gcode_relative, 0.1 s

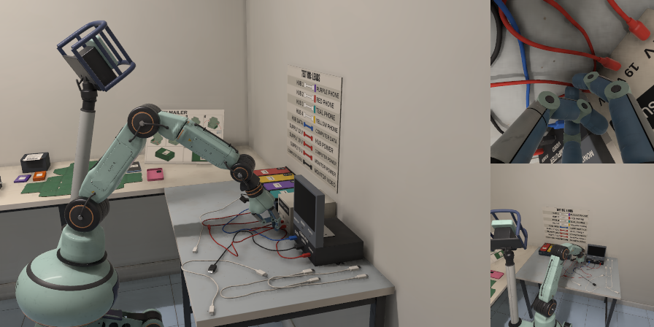R 595 -129 28, 43 1 -91, 90 1 43, 15, tips 0 28 101, 8 4 146, -8 4 146. Base. Camera 170 -1496 710, 22 93 -30, 97 -24 -2

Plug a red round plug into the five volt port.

G91 G1 X0.8 Y0.2 Z-0.1 A0.0 B0.0 C0.0 S0.0
